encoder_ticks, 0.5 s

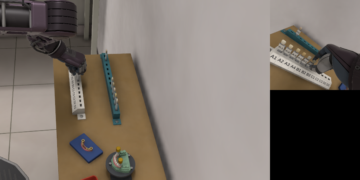R joints 87 11 -134 107 -146 79 -39, 474 -38 69, 12 -3 -99, 94 -33 12, 6, tips 12 26 104, 13 53 105, 6 37 60, -9 33 53, -18 33 48. Torso joints 829. Base. Camera 215 -922 908, 35 62 -70, 92 -38 12
3041,2177,519,3260,386,2942,1600,6,12,26,104,13,53,105,6,37,60,-9,33,53,-18,33,48,829,0,0,2048

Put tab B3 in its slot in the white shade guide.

3150,2329,501,3294,382,2817,1475,6,12,26,104,12,52,105,5,37,62,-9,34,54,-17,33,49,824,0,0,2048
